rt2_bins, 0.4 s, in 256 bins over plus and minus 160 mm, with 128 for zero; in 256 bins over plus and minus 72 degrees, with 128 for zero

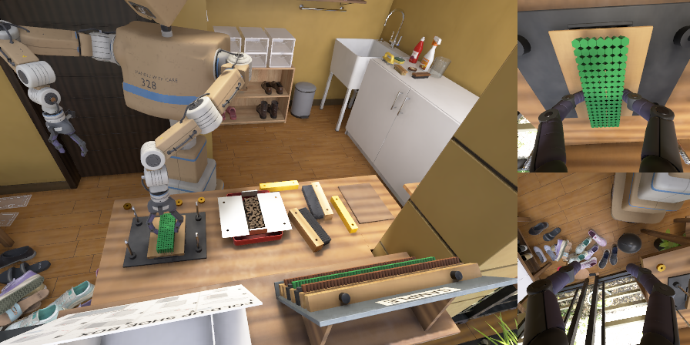R 336 -306 985, 0 0 -100, -5 100 0, 69, tips 0 -43 146, 0 43 146. L 505 136 850, 19 7 -98, -34 94 0, 49, tips 0 33 145, 0 -33 146. Base. Camera 1018 505 1689, -73 -8 -68, -18 98 8

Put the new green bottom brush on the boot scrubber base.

0 128 128 128 128 128 128 114 128 128 128 128 128 128 128 128 128 128 128 128 132 128 160 138 128 85 145 128 128 128
